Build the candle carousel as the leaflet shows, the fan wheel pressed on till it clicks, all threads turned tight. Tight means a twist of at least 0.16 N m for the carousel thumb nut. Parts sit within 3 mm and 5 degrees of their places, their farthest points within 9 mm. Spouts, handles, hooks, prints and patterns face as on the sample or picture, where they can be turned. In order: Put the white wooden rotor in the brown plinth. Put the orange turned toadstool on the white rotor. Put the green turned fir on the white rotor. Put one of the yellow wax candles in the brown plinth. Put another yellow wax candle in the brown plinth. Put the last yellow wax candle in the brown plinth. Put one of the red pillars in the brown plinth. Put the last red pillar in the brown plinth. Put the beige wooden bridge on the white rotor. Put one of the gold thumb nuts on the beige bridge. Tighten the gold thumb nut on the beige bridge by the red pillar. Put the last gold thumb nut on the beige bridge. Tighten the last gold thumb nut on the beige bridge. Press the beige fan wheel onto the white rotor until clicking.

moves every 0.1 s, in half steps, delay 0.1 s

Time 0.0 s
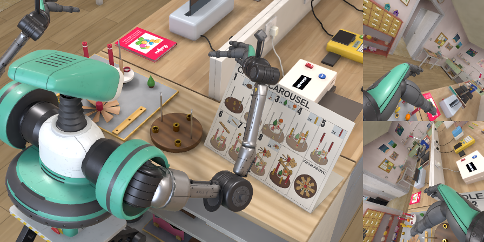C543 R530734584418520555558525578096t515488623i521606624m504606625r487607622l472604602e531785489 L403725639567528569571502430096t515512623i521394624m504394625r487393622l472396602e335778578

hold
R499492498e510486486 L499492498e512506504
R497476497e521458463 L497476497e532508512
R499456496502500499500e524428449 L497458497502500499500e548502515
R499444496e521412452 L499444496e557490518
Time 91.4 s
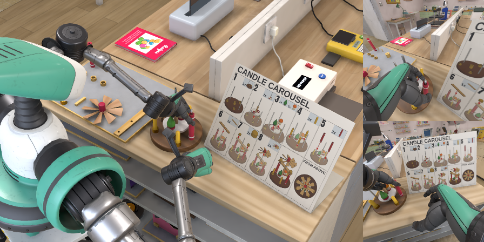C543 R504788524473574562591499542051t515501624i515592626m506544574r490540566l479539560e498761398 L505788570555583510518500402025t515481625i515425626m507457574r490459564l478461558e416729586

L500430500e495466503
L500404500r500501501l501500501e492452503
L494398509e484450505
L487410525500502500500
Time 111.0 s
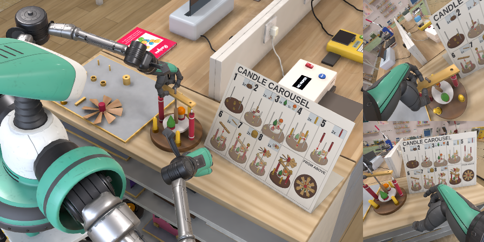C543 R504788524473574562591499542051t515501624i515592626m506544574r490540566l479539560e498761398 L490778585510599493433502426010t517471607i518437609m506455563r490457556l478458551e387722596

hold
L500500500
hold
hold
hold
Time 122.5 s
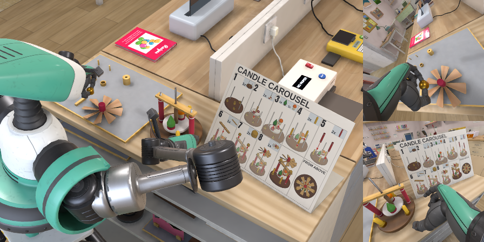C543 R496792546493570571600500510051t515501624i515592626m506544574r490540566l479539560e518716453 L424792607501600501480501402010t518471607i518437609m506455563r489457556l478458551e334731584

R469550579507536500500 L599454459500466500500
R469554579507534500500 L597454458500466500500
R473554566504528500500 L596454457500466500500e652450539
R483544544503518501500 L596454457500466500500e648452521
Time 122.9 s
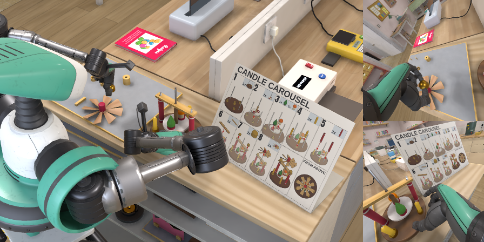C543 R492802560508567574599500489051t515501624i515592626m506544574r490540566l479539560e512727472 L441785600501600501500501400010t518471607i518437609m506455563r489457556l478458551e355724594

R494532525502510499500 L597452455500466500500e644458504
R502528515 L596454454500466500500e638472491
R504526510 L597456455500468500500e631458475
R501522506 L596456457500468500500e624438457
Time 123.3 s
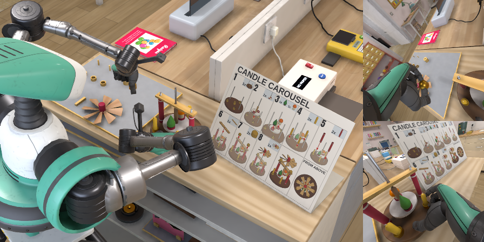C543 R491809566513566573598500482051t515501624i515592626m506544574r490540566l479539560e506736481 L463774590500600500527500404010t518471607i518437609m506455563r489457556l478458551e391714594

R498520501 L597454458499468498500e619432442
R500516500 L596450457499470498500e612432427
R501518497 L596456457500472500500e607440414
Rt498500500 L597456458502472499500t499490496i503513493e602462410
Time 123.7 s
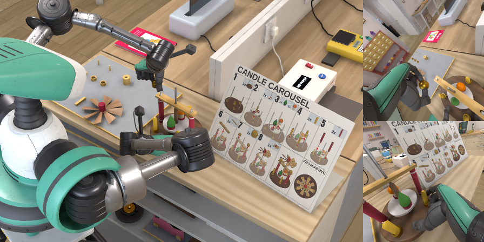C543 R491811566514566574598500482052t518501624i517592626m506544574r490540566l479539560e505737482 L479766582500600500545500411010t518471607i518437609m506455563r489457556l478458551e408703585

Rt496500500i497501499 L599462459502474499500
Rt494500500 L600476461499476498500
L591494464499482498500
Rt493500500i496501500 L563514477501486497500e562554449
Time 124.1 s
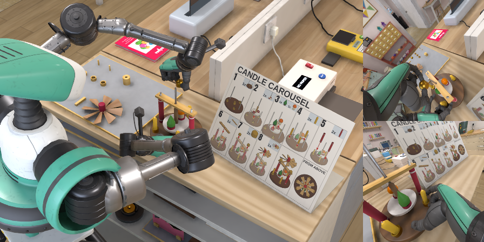C543 R491812566513566574598500482052t519501624i517592625m506544574r490540566l479539560e505738482 L501760573500600500561500421010t516471607i519437609m506455563r489457556l478458551e433703563

R500514500t492501500i495501500 L535540488502492499500e538560478
L514574500e518572505
Rt491501499i495501499 L505590504499498498500e509578518
Rt492500499i496501499 L502580503e503564517
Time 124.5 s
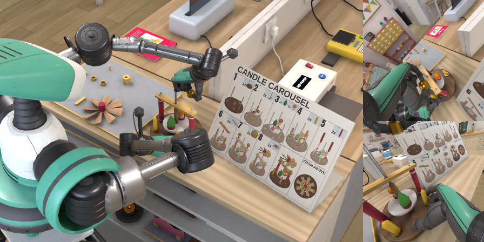C543 R490811566514565574598500482051t518502625i516592626m506544574r490540566l479539560e505738482 L505770571500600501564500423010t516471607i519437609m506455563r489457556l478458551e438713561

Rt496504500i498496500m500500499r500500499l500500499 L502552503e501540509
Rt498510501i500491501m500500497r500500497l501500497 L501526502e500520504
Rt497507501i499493501 L501508502
Rt496505500i498495500m500500497r500500497
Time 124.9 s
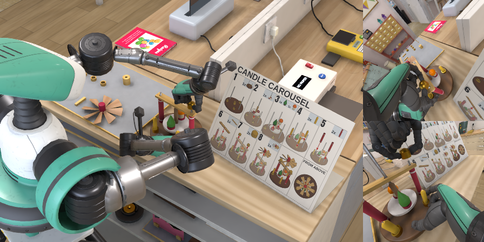C543 R491812566514566574598499482050t519503625i517592626m506544572r490540564l479539558e505738482 L505779571501600500565500424010t516471607i519437609m506455563r489457556l478458551e438723563

Rt496502500i498497500m500500497r500500497l500500498 Lt502490495
Rt496501500m500500497r500501498l500501498
Rt496501500i498498500m500500499l500501499
Rt495500500i497499500m500500501r500501501l500500501
